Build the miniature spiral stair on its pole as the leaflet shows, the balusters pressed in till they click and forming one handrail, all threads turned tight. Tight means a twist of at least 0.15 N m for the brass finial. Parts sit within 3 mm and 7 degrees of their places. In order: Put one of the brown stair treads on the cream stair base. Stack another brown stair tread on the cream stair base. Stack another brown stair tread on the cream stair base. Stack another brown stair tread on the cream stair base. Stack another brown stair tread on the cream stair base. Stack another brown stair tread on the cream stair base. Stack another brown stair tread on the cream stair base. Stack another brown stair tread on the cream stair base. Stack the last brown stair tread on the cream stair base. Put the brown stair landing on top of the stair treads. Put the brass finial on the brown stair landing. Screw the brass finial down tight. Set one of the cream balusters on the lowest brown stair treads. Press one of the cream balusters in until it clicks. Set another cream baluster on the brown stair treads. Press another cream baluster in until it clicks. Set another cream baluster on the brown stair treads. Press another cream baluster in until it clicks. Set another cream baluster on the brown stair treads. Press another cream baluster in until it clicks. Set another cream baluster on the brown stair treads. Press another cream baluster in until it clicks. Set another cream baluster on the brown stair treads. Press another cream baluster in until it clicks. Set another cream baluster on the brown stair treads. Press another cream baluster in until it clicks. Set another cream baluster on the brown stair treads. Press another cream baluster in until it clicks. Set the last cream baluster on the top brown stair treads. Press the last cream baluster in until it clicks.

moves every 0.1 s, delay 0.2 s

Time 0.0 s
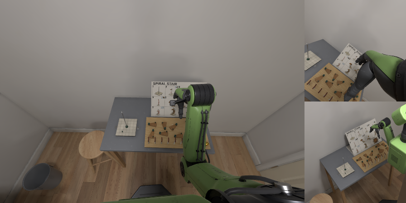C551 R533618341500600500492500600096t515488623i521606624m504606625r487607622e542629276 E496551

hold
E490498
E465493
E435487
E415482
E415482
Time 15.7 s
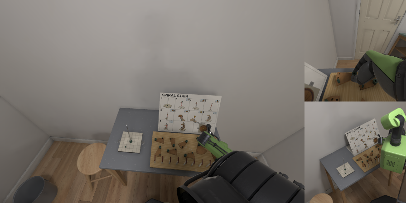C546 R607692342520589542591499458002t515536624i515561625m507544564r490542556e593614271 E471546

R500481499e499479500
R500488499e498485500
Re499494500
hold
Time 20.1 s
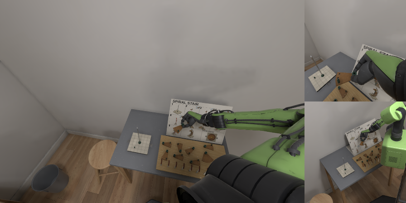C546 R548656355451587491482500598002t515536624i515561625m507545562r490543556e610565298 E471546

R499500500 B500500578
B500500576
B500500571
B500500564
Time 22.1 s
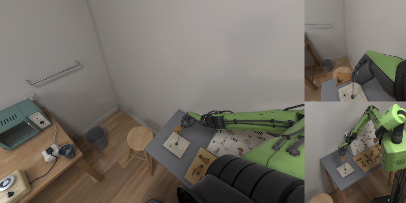C546 R548656355451587491482501598002t515536624i515561625m507545562r490543556e612565295 E471546

R500508500e500508501
R500515500e500515501
R500518500e500517501
R499513500e500513501
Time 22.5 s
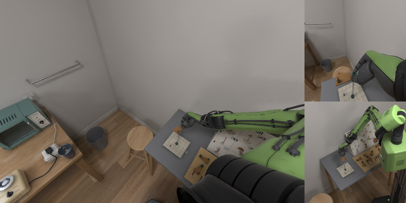C546 R548656354451587491482501598002t515536624i515561625m507545562r490543556e612564295 E471546

R499506500e500506501
hold
R500499500
hold
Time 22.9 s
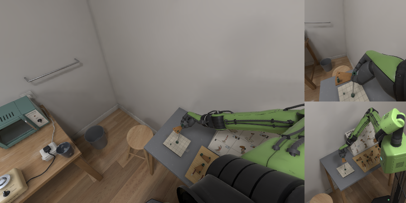C546 R548656354451587491482501598002t515536624i515561625m507545562r490543556e612565295 E471546

hold
R500501500
R500504500e500504500
R500509500e500509501
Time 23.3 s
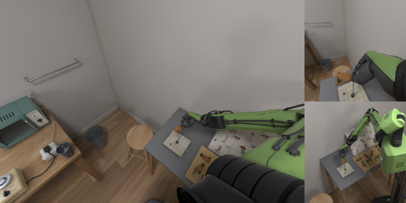C546 R548656354451587491482501598002t515536624i515561625m507545562r490543556e612565295 E471546

R500515500e500515501
R500521500e500520499
R500526501e501525497
R500529501e501528496
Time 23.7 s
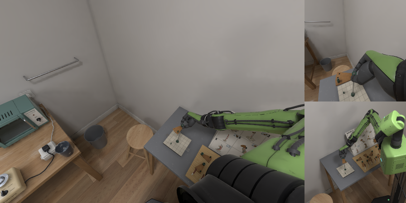C546 R548656354451587491482501598002t515536624i515561625m507545562r490543556e612565295 E471546

R500528501e501526497
R499525501e500523499
R498525501e500523500
R498525501e500523500
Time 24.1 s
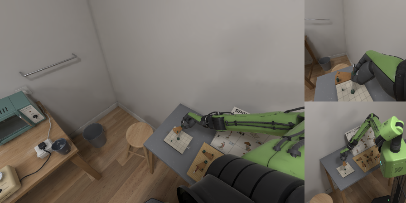C546 R548657354451587492483500599002t515536624i515561625m507545562r490543556e612566294 E471546

R498526501e500524499
R498525501e500523500
R498526502e500523499
R498525502e500522500
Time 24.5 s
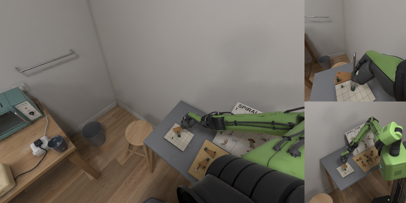C546 R548657354451587492483500599002t515536624i515561625m507545562r490543556e612566294 E471546

R498526502e500523499
R498526501e500523499
R498525501e500522500
R498524502e500521501
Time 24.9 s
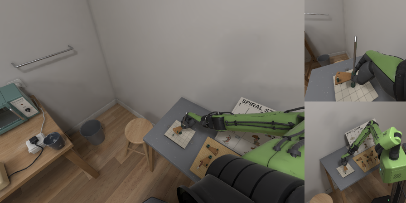C546 R548657354451587492483500599002t515536624i515561625m507545562r490543556e612566294 E471546

R499521502e499519504
R499516501e498514505
R499510500e499509503
hold
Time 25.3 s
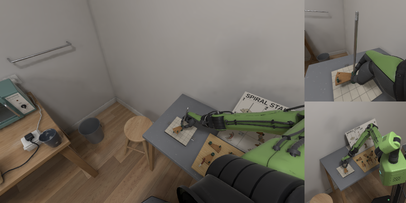C546 R548656354451587491482501598002t515536624i515561625m507545562r490543556e612564295 E471546

hold
hold
R500500500
hold
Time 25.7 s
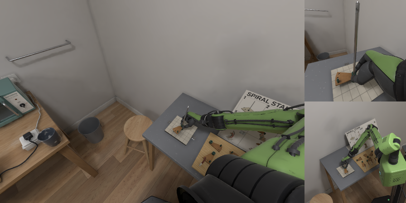C546 R548656354451587491482501598002t514536624i515561625m507545562r490543556e612565295 E471546

R500501500
R499504500e500504501
R499508500e500507501
R500507500e500507501
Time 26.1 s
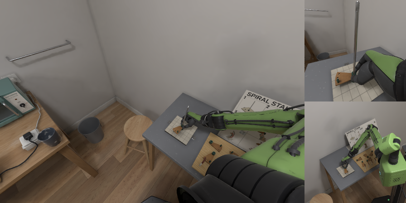C546 R548656355451587491482501598002t514536624i515561625m507545562r490543556e612565295 E471546

Re500503500
hold
hold
hold
Rt502505499i501495499
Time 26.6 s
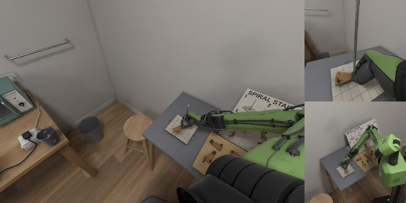C546 R548656355451587491482501598004t515535625i515562625m507545562r490543556e612565295 E471546

Rt500501500i500499500
Rt500499500i500501500
Rt500498500i500503500
Rt500496500i500504500
Rt500491500i500507500m500500502r500499502
Rt500491500m500499505r500499505
Rm500500507r500499505
Rm500500506r500499505
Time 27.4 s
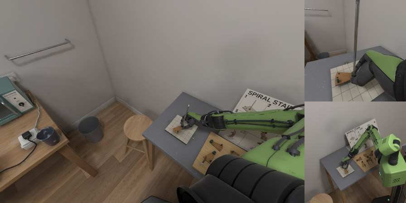C546 R548656354451587491482501598016t515526625i515569625m507544566r490542559e612565295 E471546

Rm499500506r500499505
Rm499500502r500499505
Rm500500502
Rm500500502
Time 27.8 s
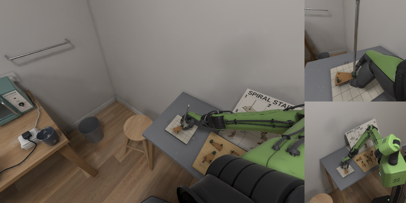C546 R548656354451587491482501598018t514524625i515570625m506544572r490541564e612565295 E471546

hold
hold
R501498501498498501500m500500501
R504496503495495502500
R507494504494493505500
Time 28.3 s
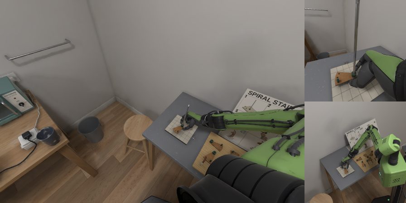C546 R548656355451586489481501598018t514524625i516570625m506544573r490541566e612564296 E471546

R509491504494492507500
R511489504495492508500
R512488503496493507500
R510490502497495506500
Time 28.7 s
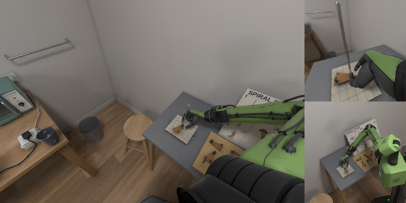C546 R552651356445580475469508595018t515524625i516570625m506544574r490541566e610560300 E471546

R507492502497497504500
hold
hold
hold
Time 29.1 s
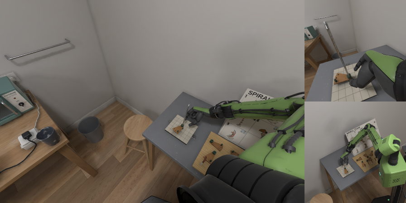C546 R555648356442576471465509593018t515524625i516570625m506544574r490541566e609559301 E471546

hold
R500498500
R500493500e500493500
R500486500e500486500
R500479499e500480500
